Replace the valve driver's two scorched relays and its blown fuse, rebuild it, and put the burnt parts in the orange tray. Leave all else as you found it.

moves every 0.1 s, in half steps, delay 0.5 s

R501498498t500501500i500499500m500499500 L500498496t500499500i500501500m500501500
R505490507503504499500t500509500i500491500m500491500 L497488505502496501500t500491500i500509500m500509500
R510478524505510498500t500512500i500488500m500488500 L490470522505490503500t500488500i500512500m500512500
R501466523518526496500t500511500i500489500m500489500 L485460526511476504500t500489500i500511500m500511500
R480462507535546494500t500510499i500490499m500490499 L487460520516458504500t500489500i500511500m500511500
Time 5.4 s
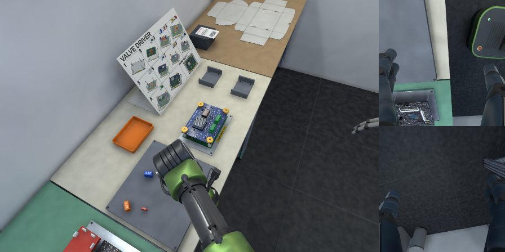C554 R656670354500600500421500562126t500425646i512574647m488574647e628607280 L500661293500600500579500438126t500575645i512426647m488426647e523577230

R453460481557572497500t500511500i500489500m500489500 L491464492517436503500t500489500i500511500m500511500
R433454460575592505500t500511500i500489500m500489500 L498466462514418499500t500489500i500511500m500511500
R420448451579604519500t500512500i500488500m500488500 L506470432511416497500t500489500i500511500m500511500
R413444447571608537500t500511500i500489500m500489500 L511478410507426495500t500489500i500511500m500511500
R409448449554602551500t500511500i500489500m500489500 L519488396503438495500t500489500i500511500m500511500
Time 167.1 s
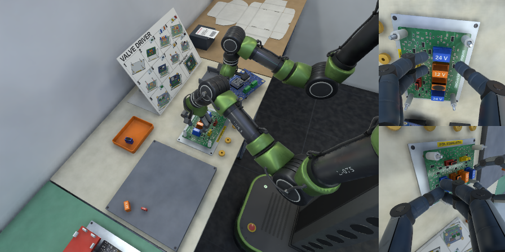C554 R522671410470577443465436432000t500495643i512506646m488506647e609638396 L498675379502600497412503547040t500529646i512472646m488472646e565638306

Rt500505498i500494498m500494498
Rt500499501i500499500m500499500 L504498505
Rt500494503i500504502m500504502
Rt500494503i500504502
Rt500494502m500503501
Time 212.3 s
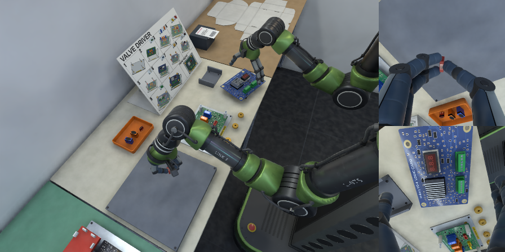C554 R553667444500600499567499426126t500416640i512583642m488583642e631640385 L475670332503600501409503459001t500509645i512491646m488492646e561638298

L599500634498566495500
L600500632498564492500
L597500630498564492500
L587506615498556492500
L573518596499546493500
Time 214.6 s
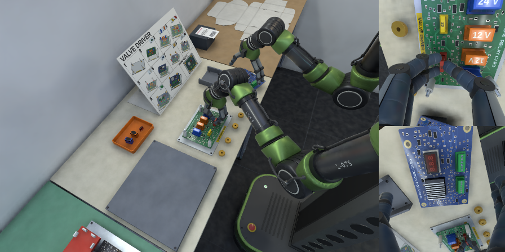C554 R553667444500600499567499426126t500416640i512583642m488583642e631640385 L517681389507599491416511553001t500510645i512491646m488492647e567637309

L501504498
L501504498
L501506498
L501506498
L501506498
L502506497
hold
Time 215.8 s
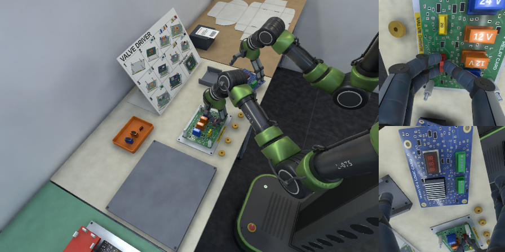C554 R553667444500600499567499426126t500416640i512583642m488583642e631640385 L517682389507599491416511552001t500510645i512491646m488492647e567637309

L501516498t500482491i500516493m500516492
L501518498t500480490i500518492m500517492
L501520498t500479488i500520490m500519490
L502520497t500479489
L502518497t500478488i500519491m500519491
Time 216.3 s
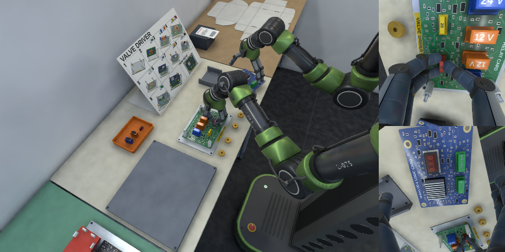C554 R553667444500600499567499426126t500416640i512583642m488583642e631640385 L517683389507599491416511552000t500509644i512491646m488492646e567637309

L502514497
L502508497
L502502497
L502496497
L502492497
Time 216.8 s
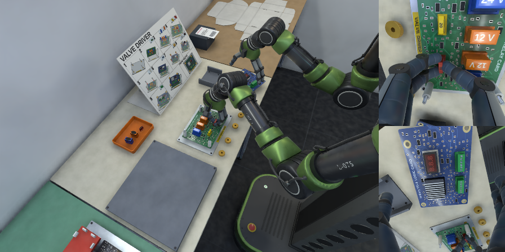C554 R553667444500600499567499426126t500416640i512583642m488583642e631640385 L517684389507599491416510553000t500507643i512491646m488492645e567637309

L502490497
L502488497502500501500
Lt500483491i500515493m500515493
L501492498t500485492i500513494m500513494
Lt500483491i500514494m500514494
Lt500481490i500516493m500516493
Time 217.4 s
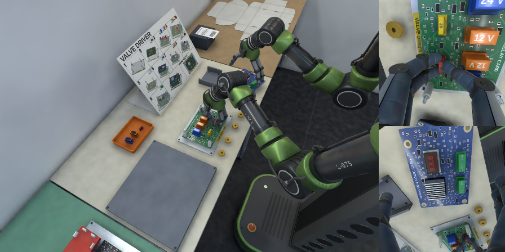C554 R553667444500600499567499426126t500416640i512583642m488583642e631640385 L516683389507599491416511552000t500508643i512491646m488492645e567637309

Lt500482490i500515493m500515493
Lt500484492i500513494m500513494
hold
hold
hold
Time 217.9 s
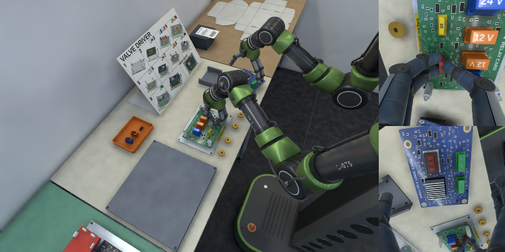C554 R553667444500600499567499426126t500416640i512583642m488583642e631640385 L517682389507599492416511553000t500508644i512491646m488492646e567637309

L501502498
L501504498
L501506498
L501506498
hold
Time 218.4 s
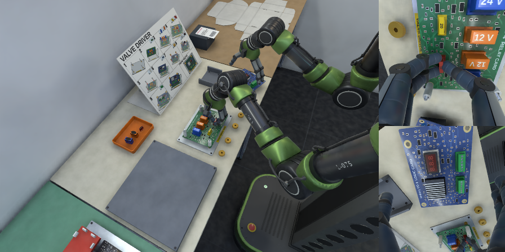C554 R553667444500600499567499426126t500416640i512583642m488583642e631640385 L516682389507599492416511553000t500508644i512491646m488492646e567637309

hold
hold
hold
Lt500492496i500507497m500507497
Lt500499500i500501500m500501500
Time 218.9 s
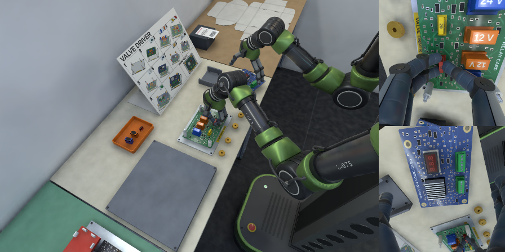C554 R553667444500600499567499426126t500416640i512583642m488583642e631640385 L517683389507599492416511553000t500508644i512491646m488492646e567637309

Lt500502500i500499500m500499500
Lt500503500i500497500m500497500
Lt500504500i500496500m500496500
Lt500506500i500494500m500494500
Lt500508501m500494500
L501498498t500509502
Lt500509502
Lt500509502m500499501
Lt500509502
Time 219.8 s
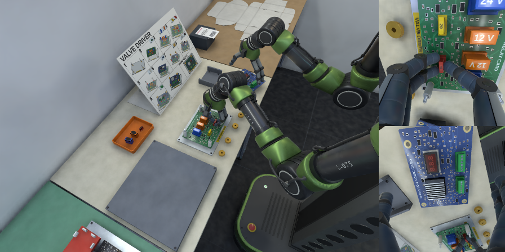C554 R553667444500600499567499426126t500416640i512583642m488583642e631640385 L517683389507599492416510553006t500511644i512488647m488489646e567637309

hold
L497488498t500508502
L497466496
L497446496
L499434497t500503501
L501444498t500497500
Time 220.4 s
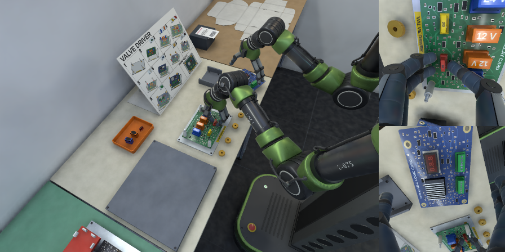C554 R553667444500600499567499426126t500416640i512583642m488583642e631640385 L517683389507599492416510553017t500518645i512483647m488483647e567637309

L503462499t500494499
Lt500494499
Lt500496499
hold
hold
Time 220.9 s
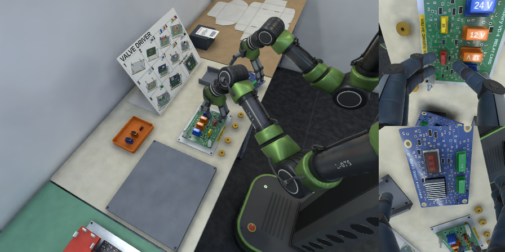C554 R553667444500600499567499426126t500416640i512583642m488583642e631640385 L516675389507599492416510553024t500525647i512483647m488483647e567637309

hold
R501500498 L501500498
hold
Re505486496 Le501488498
Re507476495 L501500498e502476497
Re511464492 Le504466493
Re511458492 L502502497e504460493
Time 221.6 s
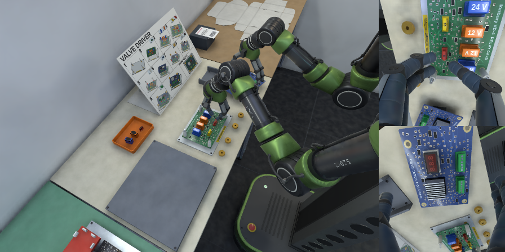C554 R553667444500600499567499426126t500416640i512583642m488583642e631640385 L517672389507599492416510553018t500519646i512483647m488483647e566637311

Re512452491 Le504456493
Re512448491 Le504450493
Re511444492 Le503446495
R501500498e511442492 Le503444495
Re510442494 Le502444497
Re508442493 Le502444497
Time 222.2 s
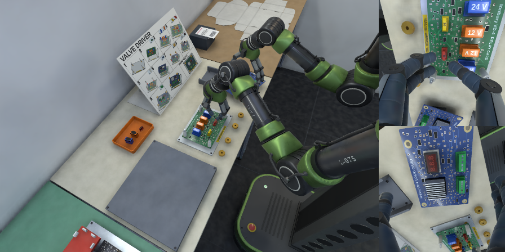C554 R553667444500600499567499426126t500416640i512583642m488583642e633635384 L517672389507599491416511553018t500519645i512483647m488483647e567633310

Re507444495 Le501444498
Re505446496 Le500446500
Re504452497 L501498498e500452500
Re504458497 Le499458502
R501496498e503466499 Le499466502
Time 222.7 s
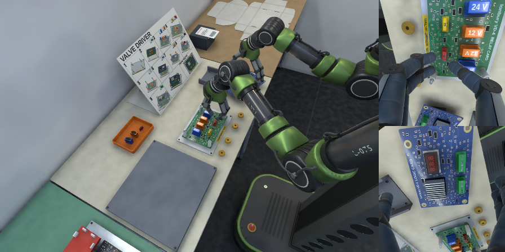C554 R553667444501600499567499426126t500416640i512583642m488583642e635624383 L517672389507599491416511553018t500519645i512483647m488483647e567622308

Re501474498 L501496498
hold
hold
hold
hold
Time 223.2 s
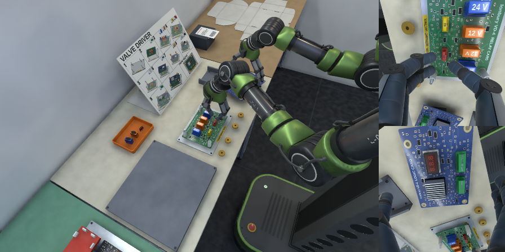C554 R553667444500600499567499426126t500416640i512583642m488583642e635614382 L517672389507599491416511552018t500519645i512483647m488483647e568612308

R501518498502498501500 L488492480502498501500t500505500i500494500m500494500
R501538498 L473486462
R501560498 L456480439503496502500
R501568498 L445474426504496505500
R501566498 L439472413506494506500
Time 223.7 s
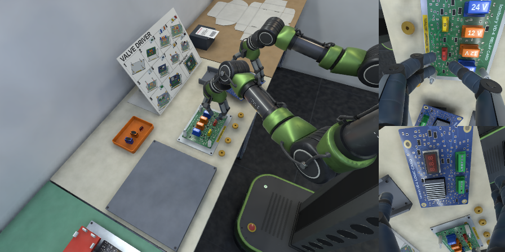C554 R553667444500600499567499426126t500416640i512583642m488583642e636611382 L517672389507599492416510553018t500519645i512483647m488483647e568609308

R501556498 L435470411506494506500
R501546498502498501500 L434470408506494506500
R502536497 L435470411506494506500
R502524497 L435468411505494507500
L437470412
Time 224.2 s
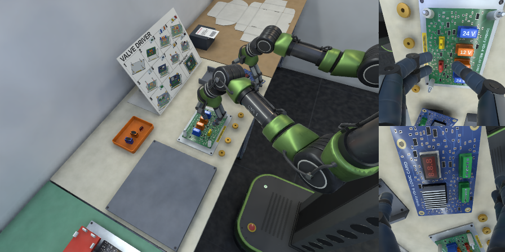C554 R553676444500600500568500426126t500416640i512583642m488583642e635611382 L510669380506600494414508551028t500523646i512478647m488478647e569610303

R501504498 L444474423504496505500
L457480437503496504500
L472486459
hold
hold
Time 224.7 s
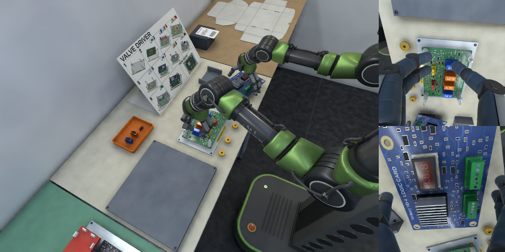C554 R553684444500600500568500427126t500416640i512583642m488583642e635611383 L497664363502600498412503548029t500523646i512477647m488477647e572611295

hold
hold
Rt500504502i500496502m500494503
Rt500512505i500488505m500486505
hold
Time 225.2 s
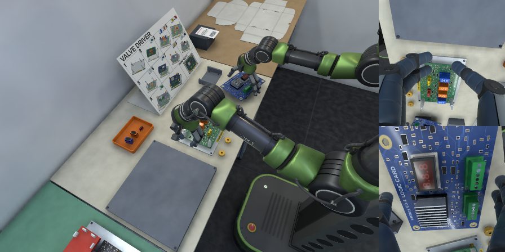C554 R553685444500600500568500427126t500416640i512583642m488583642e635611383 L489660353501600500411501546029t500523646i512477647m488477647e573611293

Ri500490503m500489502
Rt500507502i500492502m500493501
Rt500503501i500493500m500499500
Rt500515504i500490503m500489503
Rt500530506i500480505m500478505
Rt500542505i500471506m500468505
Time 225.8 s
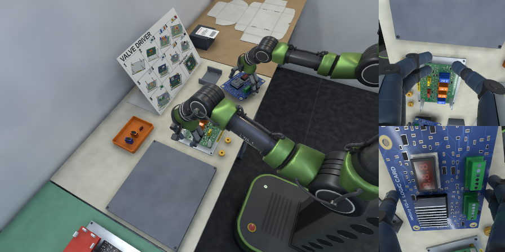C554 R553685444500600500568500427126t500425644i512573646m488571646e635611383 L489660353501600500411501546029t500523646i512477647m488477647e573611293

R502496501i500470505
R501492503t500541504i500469504m500468504
R501488503
R499480502m500467504
R500476500 L501498498502500501500
R501472498
R501464498
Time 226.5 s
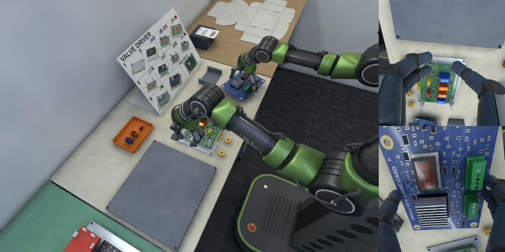C554 R553684444500600501568501427124t500429645i512570646m488569646e635611383 L489660353501600500411501546029t500523646i512477647m488477647e573611293

R501452498
R501446498
R501448498
R501462498
hold
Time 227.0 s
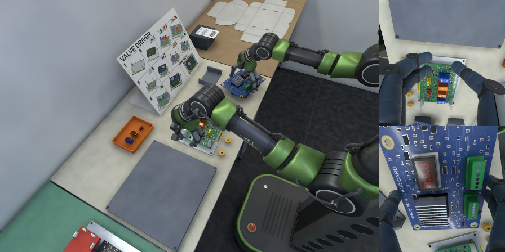C554 R552681445500600500568500427123t500429645i512570646m488569646e635611383 L489660353500600500411500546029t500523646i512477647m488477647e573611293

hold
hold
hold
hold
hold
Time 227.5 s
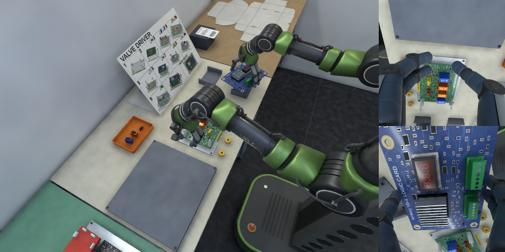C554 R552672445500600501568501427123t500429645i512570646m488569646e636611382 L489660353500600500411500546029t500523646i512477647m488477647e573611293

R487496482500498500500
R473496462500494500500
R455496438500490500500
R443498422502488501500
R434498413501486503500
R430498408501484503500
R430498408499484502500
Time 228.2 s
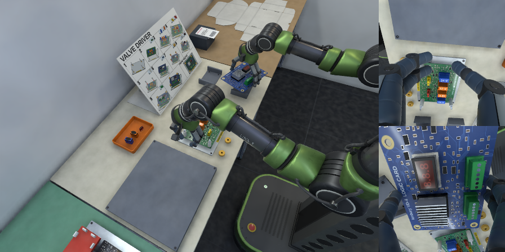C554 R552672444500600500569500427123t500429645i512570646m488569646e636611382 L489660353500600500411500546029t500523646i512477647m488477647e573611293

R430496408499484502500
R430496408499484502500
R431498406500484500500
R430496408500484500500
R431498406500486500500
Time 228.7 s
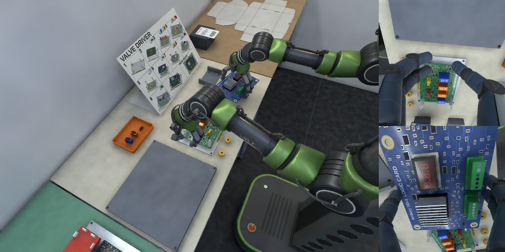C554 R540672428499600501575501434123t500429645i512570646m488569646e634611385 L489660353500600500411500546029t500523646i512477647m488477647e573611293

R430496408499486502500
R430496408499484502500
R430496408499484502500
R433498410499484502500
R441500421499486502500
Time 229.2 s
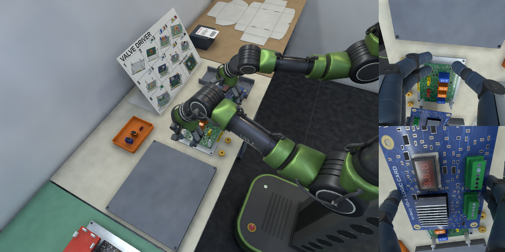C554 R526672410499600502582502442123t500429645i512570646m488569646e627611388 L489660353500600500411500546029t500523646i512477647m488477647e573611293

R453506437
R471516458500494500500
R486522476
R498520492
R501510498
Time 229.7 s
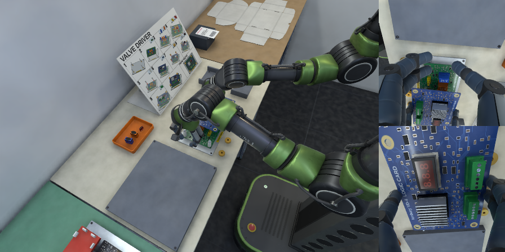C554 R512672392499600502587502451123t500429645i512570646m488569646e615611387 L489660353500600500411500546029t500523646i512477647m488477647e573611293

hold
hold
hold
hold
hold
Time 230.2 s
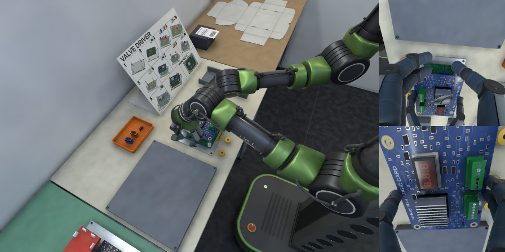C554 R507675386499600502589502454123t500429645i512570646m488569646e609609386 L489660353500600500411500546029t500523646i512477647m488477647e573611292

R500496500
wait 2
R502500501501498503500t500539504m500466504
R503502499
R503504499
R503504499
R503504499
R503506499
R503506499
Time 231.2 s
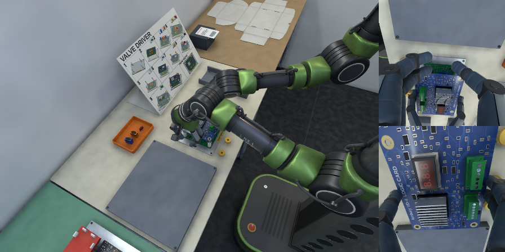C554 R506676386498600502589503455123t500429645i512570646m488569646e608609386 L489660353500600500411500546029t500523646i512477647m488477647e573611292

R503506499
hold
hold
hold
hold
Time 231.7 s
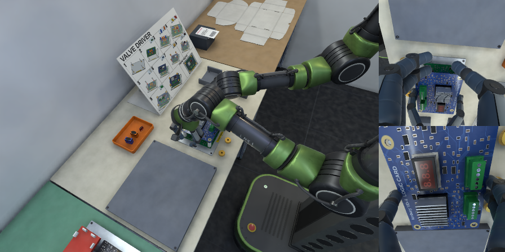C554 R506677386497600502589503455123t500429645i512570646m488569646e609609386 L489660353500600500411500546029t500523646i512477647m488477647e573611292

R502502501
R502504501
R502508501
R501508498
R503508499
hold
R503502499
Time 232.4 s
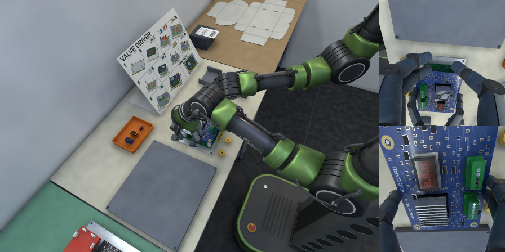C554 R506678386497600502589503455123t500429645i512570646m488569646e609609386 L489660353500600500411500546029t500523646i512477647m488477647e573611292

hold
hold
R502500501t500529504i500477504m500474504 L500502491500474500500t500501500i500499500m500499500
R502496501t500510502i500492502m500491502 L499504481500444500500
R502476501t500499500i500501500m500501500 L499506469500406500500
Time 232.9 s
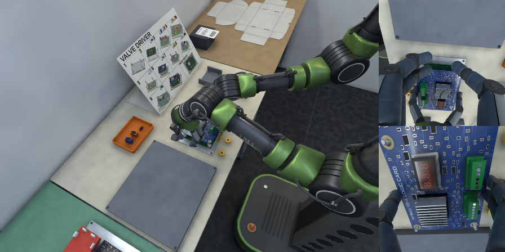C554 R506680386498600502589503455123t500429645i512569646m488569646e608609386 L489660353500600500411500546029t500523646i512477647m488477647e573611292

R503454499t500498500i500502500m500502500 L496508461500380500500
R503436499t500497500i500503500m500503500 L493508455499362502500
R500434500t500495500i500504500m500504500 L491508454499354502500
R502452501t500493498i500506498m500507498 L492508452497352501500
L491508454497356501500
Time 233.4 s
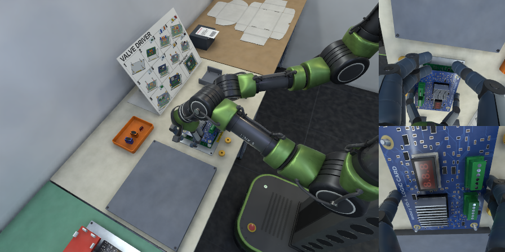C554 R506680386498600502589503455124t500428644i512570646m488569646e608609386 L489661352501600500407500536030t500524646i512477647m488477647e573611293

Rt500497499 L494506458497374501500
L494506465497398501500
L498502478497434501500
hold
hold
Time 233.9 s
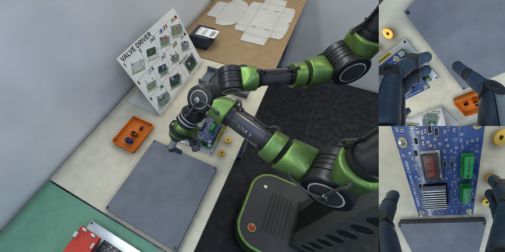C554 R506670386497600502589503455126t500423644i512575646m488575646e609610386 L488663344501600502413501451030t500524646i512477647m488477647e569611296

hold
hold
hold
hold
hold
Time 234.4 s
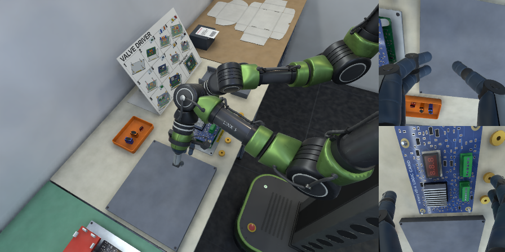C554 R506669386497600502589503455126t500420643i512578644m488578644e610610386 L487664338499600501460500408030t500524646i512477647m488477647e563610301

hold
L504500500
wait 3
R509498505500524500500t500506502i500497502m500497502 L506498501500474500500
R516496512498552499500t500514502i500489502m500489502 L511498504503446502500
R526494519497586501500t500513502i500489502m500488502 L518498505521418521500
R532492525497612501500t500512501i500490501m500490501 L522500506539402540500
R537490528497630505500t500512500i500487500m500488500 L527500506550392546500
R541488530497638510500t500512500i500488500m500487500 L528498504555388537500
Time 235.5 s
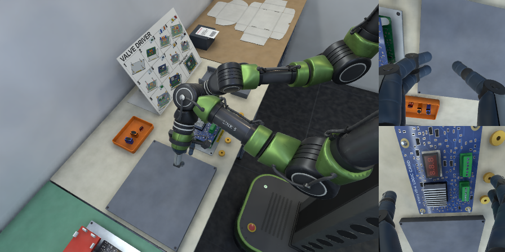C554 R506669386497600502589503455126t500420643i512578644m488578644e610610386 L487664338500600500462500408030t500524646i512477647m488477647e563610301

R544490532495640518500t500511500i500488500m500488500 L525498505556390520500
R543490533490640526500t500512500i500488500m500488500 L524498506556392506500
R543492533486640533500t500512500i500488500m500487500 L525500509554394494500
R545492534480640535500t500512500i500488500m500487500 L527500513551396483500
R548492534475638536500t500512500i500488500m500488500 L533500514546396471500
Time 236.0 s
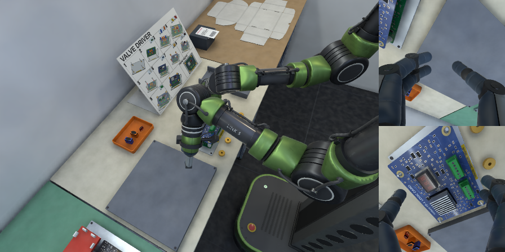C554 R511668389498600500552501415110t500437646i512564647m488564646e607609385 L490665339481597512510514401031t500524646i512477647m488477647e567611297

R546490533470638538500t500512500i500488500m500488500 L538502519542396462500
R546492533462634539500t500512500i500488500m500488500 L545504523534396452500
R545492530458632538500t500512500i500488500m500488500 L552504527525394447500
R546494528453630531500t500505500i500488500m500489500 L558506532518394444500
R545496523448630524500t500506500i500495500m500495500 L565508539512392445500
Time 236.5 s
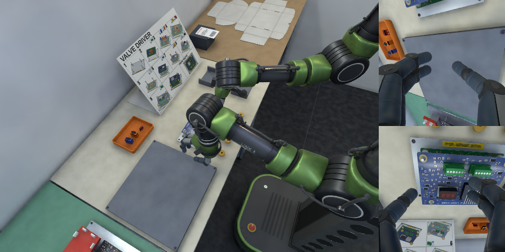C554 R518666395480598501461493408073t500455646i512546646m488545646e609609386 L494664341461589524569546444031t500524646i512477647m488477647e576611291

R543498517444630510500t500504500i500495500m500495500 L575508551504394447500
R543502510441630499500t500505499m500498500 L581510564497400452500
R541504505442630488500t500513496i500491498m500491498 L592510581491408458500
R541506500442630481500t500504499i500497500m500498500 L597512593486416464500
R540508495447632475500t500498500i500500501m500500501 L595520592487428474500
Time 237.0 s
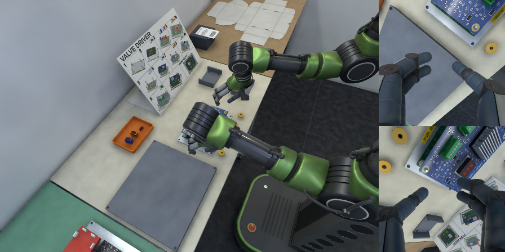C554 R526665402458591506411460479040t500471646i512529647m488529647e620611388 L502665346472594519595526516031t500524646i512477647m488477647e576611290

R542510491451634473500t500494502i500503501m500503501 L584528584490442485500
R541510488459636470500 L558542556495462493500
R542512487465636469500t500498501 L534550530
R537520487473626467500 L515542511
R530530487481610469500 L506524501502498501500
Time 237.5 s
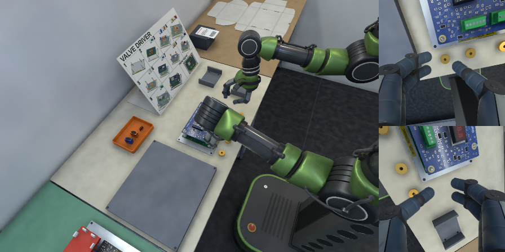C554 R534666404464593507434469568022t500482643i512521646m488521646e626611388 L518668359494600505568501573031t500524646i512477647m488477647e577611290

R521544491488576477500 L501510498
R513550493
R506540497
hold
hold
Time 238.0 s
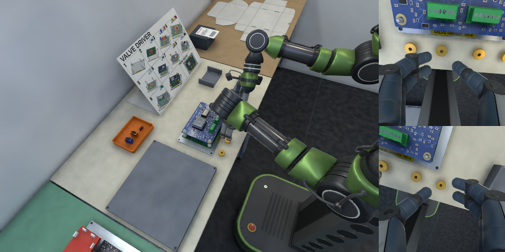C554 R542668403489599503514499599031t500476646i512523647m488524647e631611386 L529675370501600499546501589031t500524646i512477647m488477647e577611290

hold
hold
R503522499503500499500 L501520498
R504542500 L500542500
R504554500 L500554500
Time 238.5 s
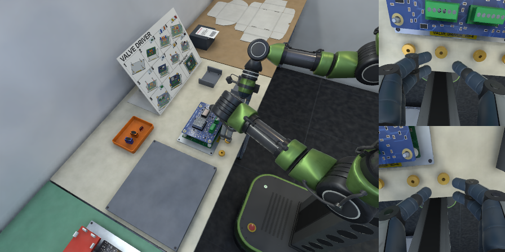C554 R545676401500600499546501589031t500475646i512524647m488524647e633611386 L529677370500600500546500589031t500524646i512477647m488477647e577611290

R504554500 L500552500502500501500
R503546499 L501546498
R503540499 L501538498
R503526499 L501526498
L503512499
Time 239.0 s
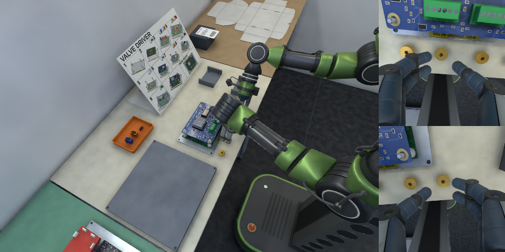C554 R545680401500600500546500589031t500475646i512524647m488524647e633611386 L529680370500600500546500589031t500524646i512477647m488477647e577611290

hold
L503500499
hold
hold
Rt500509500i500491500m500492500 Lt500491500i500509500m500509500
